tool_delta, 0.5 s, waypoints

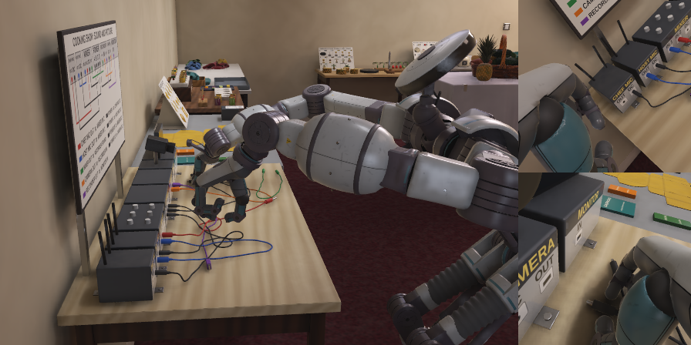R -265 702 2080, -35 94 -2, -9 -1 100, 13, tips 24 35 133, 26 82 135, 9 55 93. L -88 472 1125, 0 100 0, 96 0 -29, 8, tips 24 -38 133, 26 -79 136, 9 -54 93. Base. Camera 702, 0 30 95, 100 0 0

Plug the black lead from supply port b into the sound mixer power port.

R499500503500500500492t500505499i501495500m500499499 L500500500500500500501t500500500i499500500m500500500 B500500500
